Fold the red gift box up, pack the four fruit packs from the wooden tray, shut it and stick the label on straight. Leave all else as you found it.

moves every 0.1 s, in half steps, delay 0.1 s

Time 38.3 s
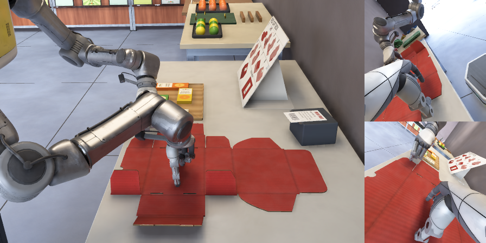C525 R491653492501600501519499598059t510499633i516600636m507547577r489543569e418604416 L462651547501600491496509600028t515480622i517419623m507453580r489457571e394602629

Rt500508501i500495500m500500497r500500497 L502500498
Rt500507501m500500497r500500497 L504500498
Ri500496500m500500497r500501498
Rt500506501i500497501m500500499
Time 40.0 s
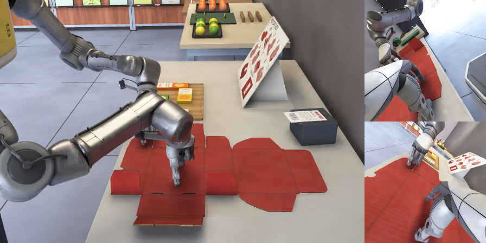C525 R491653492501600501519499598059t510499633i516600636m507548569r489546561e418604416 L462655544500600494496506600033t514485623i517419623m507453580r489457571e396604625

L499474486512502499500t501492500
L499464482514500499500t502491499
Rt500512501i500492500 L499458476516500501500t502489499
L498456466516500501500t502488498
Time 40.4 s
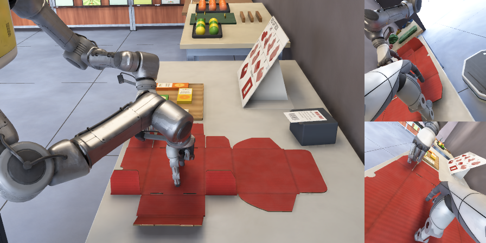C525 R491653492501600501519499598059t510498633i516600636m507548568r489546561e418604416 L462648542500600505496495600034t514486624i517419623m507453580r489457571e401603624

Rt500512501 L498458456514500501500t502487498
Rt500510501i500494501m500500501 L497460446t503486497
Rt500508501i500496501m500500502r500500501 L497466438t503484497
Ri500497501m500499504r500499503 L496478432492502500500t503482497e518518457
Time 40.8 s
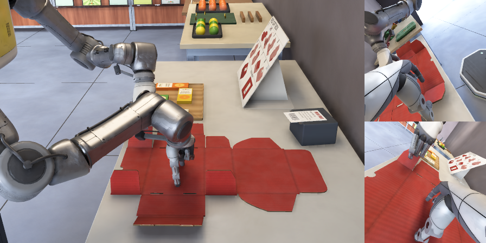C525 R491653492501600501518499598059t510499633i516600636m507548569r489546561e418604416 L462639533500599510495490599034t514486621i517419623m507453580r489457571e409603619

Rt500506501m500499504r500499504 L496494430482502501500t503481498
Ri500498500m500499504r500499504 L496514432474500499500t503482499
Rt500507501i500496500m500500503 L495532442472500499500t501492501
Rt500509501i500494501m500500501 L495538452472500499500t500501503
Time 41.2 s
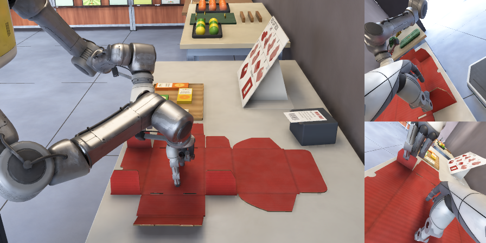C525 R491653491501600501519499598059t510499633i516601635m507547574r489545566e418604416 L461641521500600497496503600014t517466619i517419623m507453580r489457571e408608611

Rt500508501i500495501m500500499r500500499 L496542460472500499500t499506503
Rt500506501i500496501m500500499 L498544468474500497500t499507503
Rt500507501 L499546476478498497500t499508502
Rt500509501i500493501 L499540484484498499500t499508502
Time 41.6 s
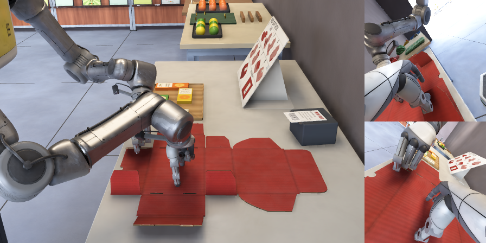C525 R491653491501600501518499598059t510499634i516600636m507547573r489545565e418604416 L461650513501598478496522598022t516474622i517419623m507453580r489457571e401613608

Rt501511501i501491501m500500499r500500499 L497528490t499507501
Rt501512501i501490501m500500497r500501497 L500516496496500500500t499506500
Rt501513501i501489501 L500514498t499506501
Rt501513501m500500497r500501497 L500496504504500500500t499506502
